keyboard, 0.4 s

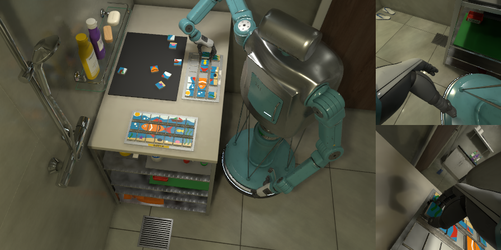R 95 1379 1353, 0 100 0, 99 0 -13, 35, tips 14 21 125, 21 71 126, 4 72 126. L 388 1747 739, 4 75 66, 69 -50 52, 96, tips 15 12 123, 21 -106 124, 4 -106 125. Base. Camera 2219, 0 84 54, 100 0 0

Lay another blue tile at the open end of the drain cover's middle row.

R> a1 f15 w1 x15
